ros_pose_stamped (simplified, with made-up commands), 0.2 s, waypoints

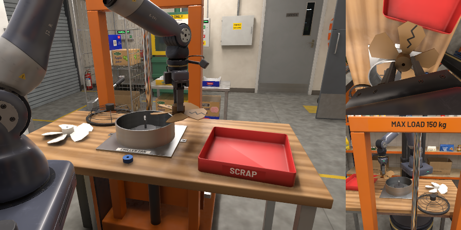R 302 -426 147, 0 -1 -100, -100 1 0, 42. Base. Camera -437 -262 373, 93 -18 -33, -20 -98 -2
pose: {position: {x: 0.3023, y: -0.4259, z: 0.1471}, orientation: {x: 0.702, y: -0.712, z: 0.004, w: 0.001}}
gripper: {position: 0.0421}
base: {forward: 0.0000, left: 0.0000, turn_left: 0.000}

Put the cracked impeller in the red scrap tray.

pose: {position: {x: 0.2692, y: -0.4680, z: 0.1364}, orientation: {x: 0.678, y: -0.735, z: 0.004, w: 0.003}}
gripper: {position: 0.0322}
base: {forward: 0.0000, left: -0.0001, turn_left: 0.000}
